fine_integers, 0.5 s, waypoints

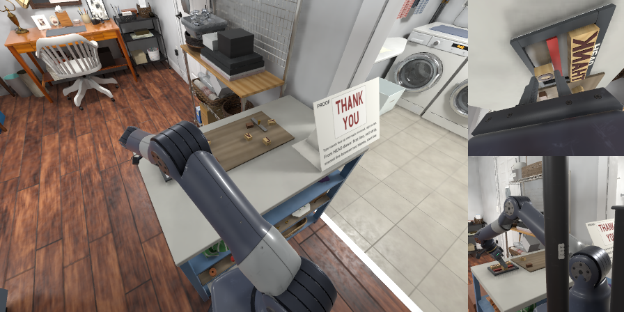R 602 258 49, 17 -45 -88, 94 35 1, 35. Base. Head -12 47. Camera 20 138 687, 67 -14 -73, -21 -98 0
60180,25817,4931,15451,22130,-3855,3470,0,0,0,-2079,8205

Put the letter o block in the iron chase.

60636,26023,4117,15451,22130,-3855,0,2,-3,-1,-2055,8205
